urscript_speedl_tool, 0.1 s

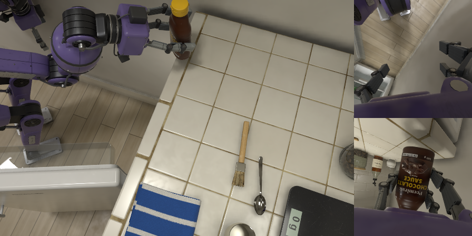R 6 620 462, 90 37 21, -22 0 97, 70. L -587 1040 764, 0 100 0, -43 0 90, 128. Camera 1636, -2 93 35, 100 2 0

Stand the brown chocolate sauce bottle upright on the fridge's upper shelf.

speedl(in_tool([0.111, 0.024, -0.194, 0.49, 0.04, 0.22]), a=5) # right
rq_move(135) # right
speedl(in_tool([0.000, -0.001, 0.000, 0.00, 0.00, 0.00]), a=5) # left
rq_move(0) # left
